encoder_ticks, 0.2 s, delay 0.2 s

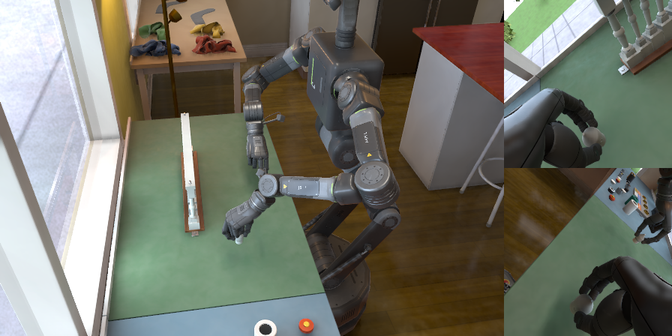R joints 46 30 -79 118 56 -58 -10, 268 33 878, 1 1 -100, 0 100 1, 21, tips 15 28 124, 24 64 125, 6 64 125, -9 40 60, -21 40 54. L joints 28 77 -56 116 33 -46 58, 398 360 881, 0 0 -100, -100 -2 0, 21, tips 15 -28 124, 24 -63 125, 7 -65 125, -10 -40 60, -21 -40 54. Torso joints 375. Base. Camera 513 1375 1893, -12 -80 -59, -99 15 0
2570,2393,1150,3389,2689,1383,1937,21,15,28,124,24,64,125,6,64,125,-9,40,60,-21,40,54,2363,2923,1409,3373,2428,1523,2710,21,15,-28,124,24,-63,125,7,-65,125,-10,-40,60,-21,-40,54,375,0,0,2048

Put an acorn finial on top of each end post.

2669,2486,1232,3375,2907,1346,1815,7,16,41,120,23,58,123,6,58,122,-10,41,57,-21,41,52,2506,2869,1490,3447,2541,1243,2729,6,16,-41,120,23,-55,123,6,-58,123,-10,-41,57,-21,-40,53,375,0,0,2048
